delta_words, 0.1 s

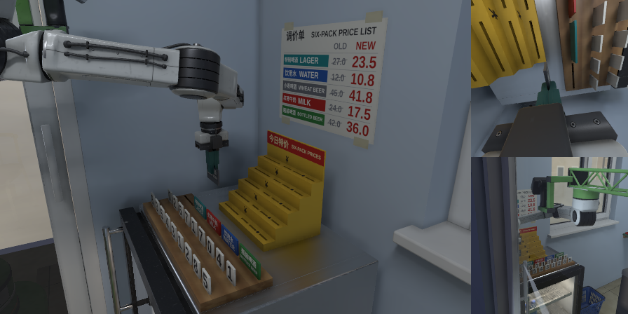R -77 360 1017, 0 100 0, -89 0 -46, 4. Base. Camera 492, 0 30 95, 100 1 0

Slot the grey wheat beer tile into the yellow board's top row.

R right 45 up 25 near 1 tipaway 1 tipright 1 close 4 B500500500
